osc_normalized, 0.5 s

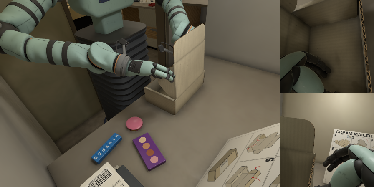R 534 -243 1007, 40 63 -66, 91 -17 39, 41, tips 12 13 105, 18 66 105, 4 66 105. L 487 -86 866, -33 35 -88, -61 63 48, 40, tips 13 -13 105, 18 -66 105, 3 -66 105. Base. Camera 775 -571 1286, -57 52 -63, 74 66 -12

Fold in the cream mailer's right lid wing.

[0.073, 0.229, -0.007, 0.224, 0.257, 0.613, -0.04, 0.000, 0.000, 0.000, 0.000, 0.000, 0.000, 0.000, 0.000, 0.000, 0.000, 0.000, 0.000, 0.000, 0.000, 0.000, -0.33, 0.000, 0.000, 0.000, 0.000, 0.000, 0.000, 0.000, 0.000, 0.000, 0.000, 0.000, 0.000]
